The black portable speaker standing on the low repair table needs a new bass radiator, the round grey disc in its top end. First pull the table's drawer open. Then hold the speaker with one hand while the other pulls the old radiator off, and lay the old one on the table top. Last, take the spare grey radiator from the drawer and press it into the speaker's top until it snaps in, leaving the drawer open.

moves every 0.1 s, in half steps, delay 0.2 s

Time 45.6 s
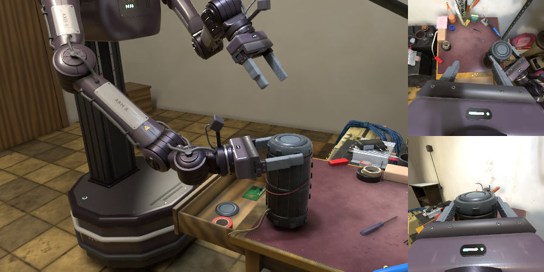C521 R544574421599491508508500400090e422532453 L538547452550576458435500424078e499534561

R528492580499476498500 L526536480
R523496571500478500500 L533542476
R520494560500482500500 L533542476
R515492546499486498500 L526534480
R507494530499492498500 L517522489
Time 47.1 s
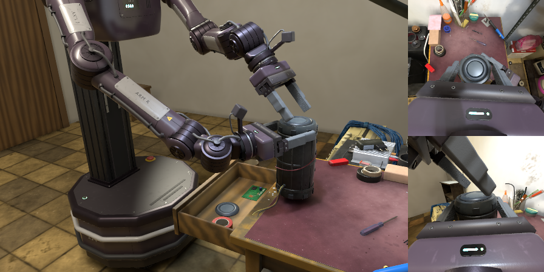C521 R553574444594490533533500406090e430531456 L551566441549575456434499425078e498529553

L497514504501500502500
L498518505502500504500
hold
hold
L499510507
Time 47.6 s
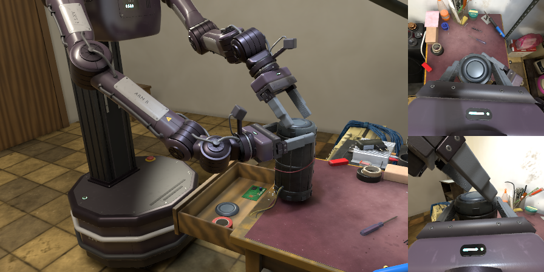C521 R552575444594492532532500405090e430531456 L551568441548576456435498424078e497528552

hold
L499512507501500502477
hold
hold
hold
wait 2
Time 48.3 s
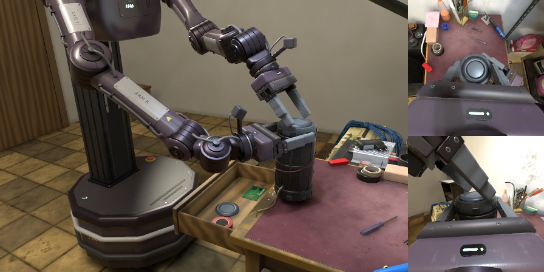C521 R552575444594491532533500405090e430531456 L551568441549576456435498424068e497529552

hold
L498508505501500502500
L498502505500500500500
L499494503
L499488503499500498500
L498482501
L498478501497500499500
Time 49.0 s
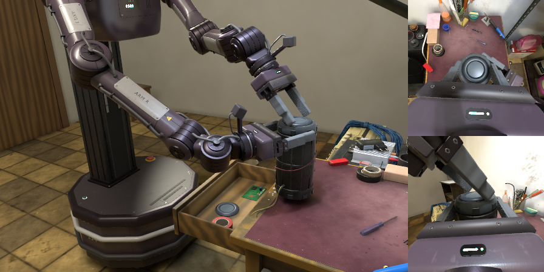C521 R553573444594490533533500406090e430531456 L551567441549575456435499424068e498528553

L497474499496500497500
L497470499
L496466497496502497500
L497470499496502497500
L499482503
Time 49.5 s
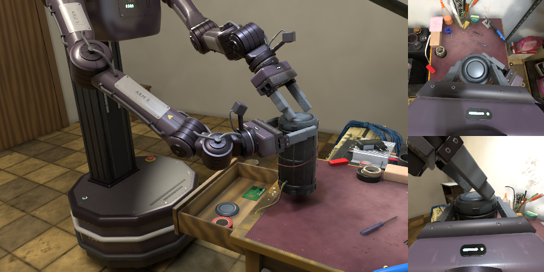C521 R553572444594489533533500406090e430531456 L551562441551573455435500424068e498528553

L499482503
hold
L499494503
hold
hold
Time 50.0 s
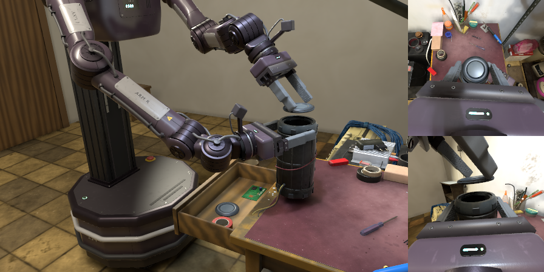C521 R553573444594490533533500406090e430531456 L551558441552573455434500425068e499528553

hold
hold
hold
L497496504
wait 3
R490494485500506500500 L513500525500498500500
R482494464500512500500 L527508547
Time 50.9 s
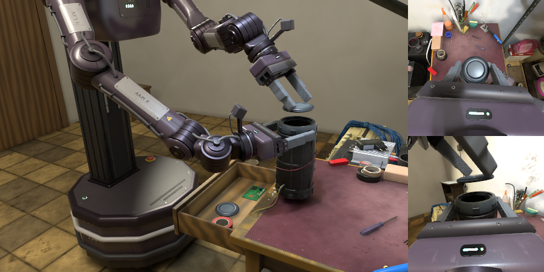C521 R553574444594490533533500405090e430531456 L551558441552573455434500425068e499528553

R471494445499518498500e485500492 L535534559501498502500
R468494433499522498500 L534558557
R464494426500524500500 L530578550501498502500
R464494426500526500500 L526590541
R467496436499524498500 L522594538
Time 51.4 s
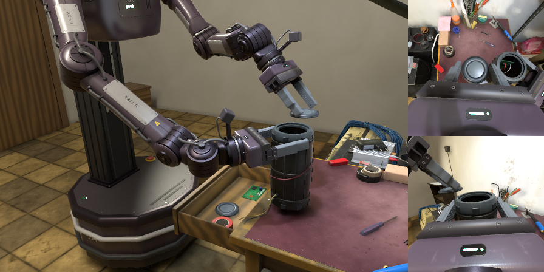C521 R545573428598490516516500401090e423531453 L559570454551574456436499423068e500535563

R474502450501518497500 L523594540501500502500
R485510472502510499500 L523594540
R494516489500504500500 L520594539501498502500
L522590538
R499498503 L520584535
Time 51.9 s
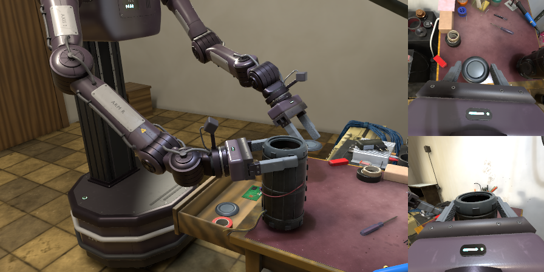C521 R540577416600490502502500400090e421533454 L566597464551575458436499423068e498539568

L513570525502500499500
L505552513
L501534506
L498520505
L499506503
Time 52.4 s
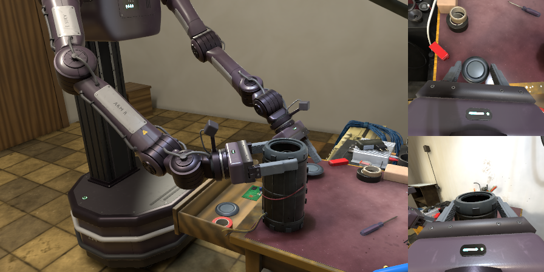C521 R540577416599490501501500400090e422533455 L569615469551575459437500423068e498537563

hold
hold
R499496503500500500500
hold
hold
hold
R499498503500500500520 L500500504500500500512
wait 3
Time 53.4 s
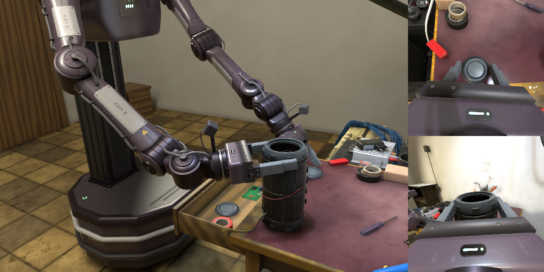C521 R540577416599490501501500400090e422533455 L569616469551575458436500423069e498536562

L498494501
R496496502
hold
hold
hold
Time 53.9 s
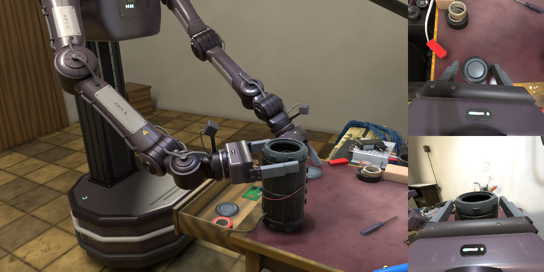C521 R540577416599490501501500400110e422533455 L569616469551575458436500423080e498536562

hold
R496498502 L499494503
R479500502 L499478503
R456502502 L497456504
R430504505499500503500 L495442521
R412504509 L491438543
R419502535497496513500 L489450553
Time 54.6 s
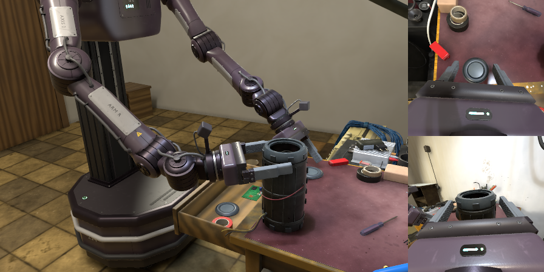C521 R531578416600491501501500400110e412533452 L569609471551575458436500423080e498540570

R442500566497494524500 L488468547
R459498582495494530500 L492486529
R470500590495494534500 L499496512
R475498592493492535500
R476496593493492535500
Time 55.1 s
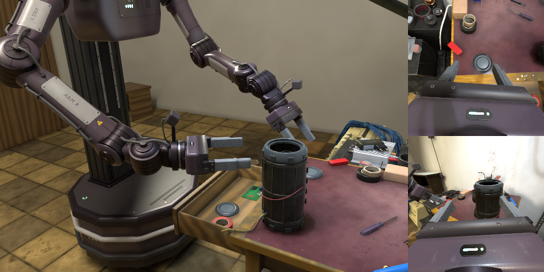C521 R516579430599509504505498400110e389520442 L566601480551575458436500423080e496546582

R475498592495492534500e479452482
R475500587495492534500
R478508579493492535500
R482516570493494535500
R487526558495494534500
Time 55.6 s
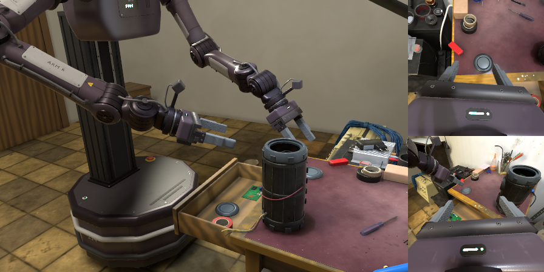C521 R508579456589545510514494401110e383508438 L567601480551575458436500423080e496545582

R490536550495492534500 L499498503
R492544538495492534500
R495552530496494536500
R498564519494494537500
R503574510493494535500
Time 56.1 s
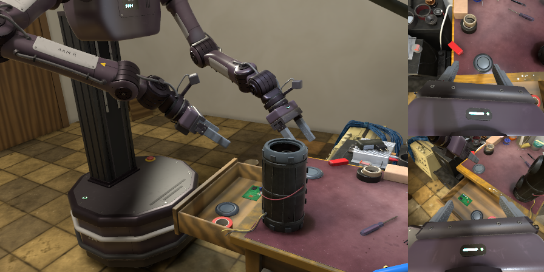C521 R506589467571569512521495402110e391511437 L566601480551575458436500423080e496545582

R507582501493494535500e580530511
R510586493493494535500e590528517
R510586488495494534500
R508584489495494534500
R505566493496496527500
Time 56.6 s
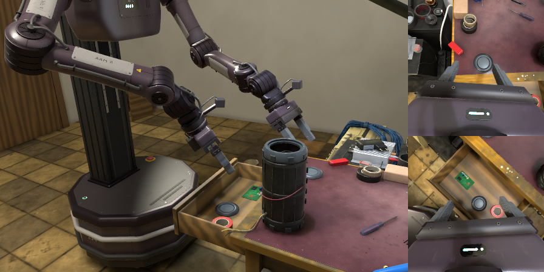C521 R508613467541591510529498404110e412520441 L567601480551575458436500423080e496546582

R506546495496496518500
R500526496497498511500
hold
hold
hold
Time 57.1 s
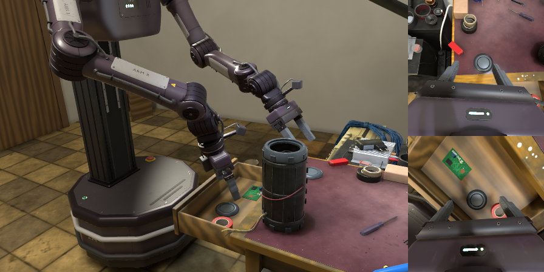C521 R509625466526596509531500405110e425523447 L567601480551575458436500423080e496546582

R501498502
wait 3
L500498500
R500500500
L500498500
hold
hold
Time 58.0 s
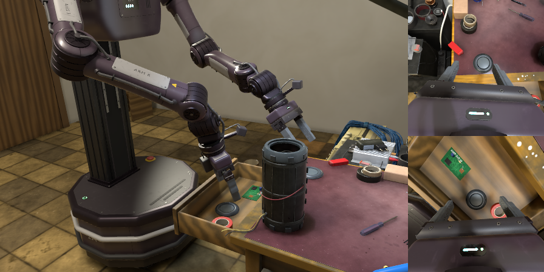C521 R509625466526596509531500405110e425523447 L567601480551575458436500423080e496546582

R498516501500500500469
R498536501
R498544501
R498542501
R496538502
R498530501
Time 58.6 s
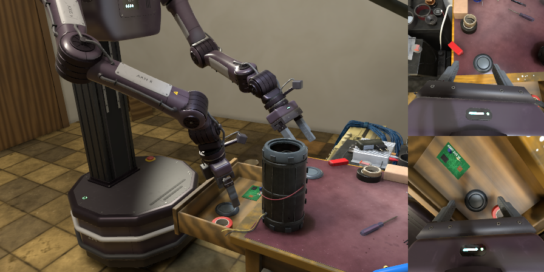C521 R509633466526596509531500405085e427527451 L567601480551575458436500423080e496545582

R498524501
R499520503
R500512500498500501500
R500502500
hold
